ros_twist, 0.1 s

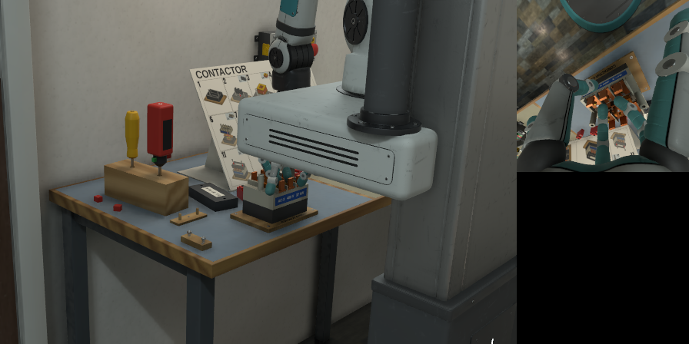R 366 -163 98, -2 -6 -100, 100 4 -2, 36, tips 0 -25 146, 113 -36 130, 16 22 145, -15 21 147, -112 -37 129. Base. Camera -513 912 548, 64 -71 -30, -73 -68 4

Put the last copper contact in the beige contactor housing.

twist: {linear: {x: 0.000, y: 0.000, z: 0.000}, angular: {x: 0.00, y: 0.00, z: 0.00}}
gripper: {position: 0.040}
thumb: {thumb_x: 0.000, thumb_y: 0.000, thumb_z: 0.000}
index: {index_x: 0.000, index_y: 0.000, index_z: 0.000}
middle: {middle_x: 0.000, middle_y: 0.000, middle_z: 0.000}
ring: {ring_x: 0.000, ring_y: 0.000, ring_z: 0.000}
little: {little_x: 0.000, little_y: 0.000, little_z: 0.000}
cmd_vel: {linear: {x: 0.000, y: 0.000}, angular: {z: 0.00}}
